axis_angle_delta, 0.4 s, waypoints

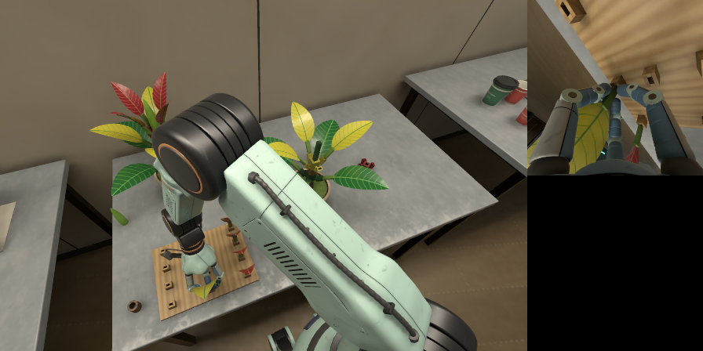R 265 274 52, -42 0 -91, 48 -85 -22, 14, tips 0 -16 147, 10 6 146, -14 8 146. Base. Head -20 53. Camera 41 184 811, 57 -21 -80, -34 -94 0

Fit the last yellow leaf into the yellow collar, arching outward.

position: 0.0 0.0 0.0; gripper: 0.9; thumb: 0.0 0.0 0.0; index: -0.6 -0.4 0.0; middle: 0.0 0.0 0.0
base: 0.0 0.0 0.0
